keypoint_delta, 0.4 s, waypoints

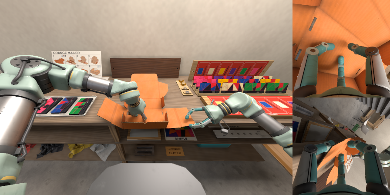R 236 422 333, -82 57 -2, -57 -82 -9, 40, tips 0 -28 146, 24 14 146, -24 14 146. L -33 430 403, 16 92 37, 37 -40 84, 39, tips 0 28 146, 24 -14 146, -23 -14 146. Base. Head 0 37. Camera 453, 0 61 79, 100 0 0

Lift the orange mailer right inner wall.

R435415532502504500497496499t500500500i501500500m500500500 L501512499507493517490510477t500500500i504489502m479485504 B500500500 E500500
